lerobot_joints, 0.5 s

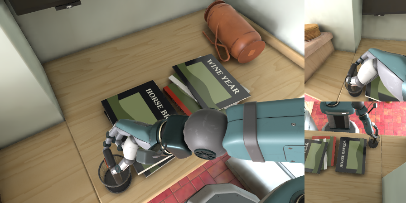R joints -39 0 125 8 62, 436 358 180, -3 66 -75, 99 -10 -13, 25, tips 15 18 124, 15 72 125, 6 44 68. Torso joints 487. Camera 274 377 614, 45 -35 -82, -56 -83 4
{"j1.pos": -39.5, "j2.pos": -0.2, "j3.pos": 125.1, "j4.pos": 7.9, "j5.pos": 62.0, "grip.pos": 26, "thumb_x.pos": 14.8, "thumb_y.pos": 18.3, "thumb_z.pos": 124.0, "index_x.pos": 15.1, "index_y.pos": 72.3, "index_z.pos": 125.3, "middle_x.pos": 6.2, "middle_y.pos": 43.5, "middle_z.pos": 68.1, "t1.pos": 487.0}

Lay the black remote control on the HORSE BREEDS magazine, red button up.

{"j1.pos": -39.0, "j2.pos": -7.3, "j3.pos": 121.7, "j4.pos": 15.4, "j5.pos": 64.5, "grip.pos": 10, "thumb_x.pos": 16.2, "thumb_y.pos": 34.0, "thumb_z.pos": 121.9, "index_x.pos": 16.9, "index_y.pos": 56.8, "index_z.pos": 122.0, "middle_x.pos": 6.2, "middle_y.pos": 43.6, "middle_z.pos": 64.0, "t1.pos": 487.0}
